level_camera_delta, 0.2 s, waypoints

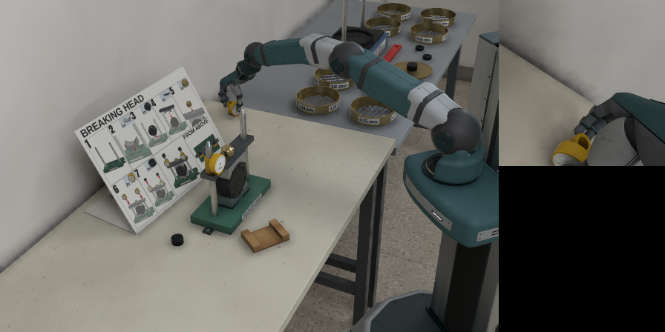R -107 977 1829, 0 100 0, -70 0 71, 42, tips 15 17 125, 21 74 126, 4 75 125. Base. Camera 1013, -3 56 83, 100 5 0

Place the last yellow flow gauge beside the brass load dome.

R500500500500500500492t500504500i500494500m500495500
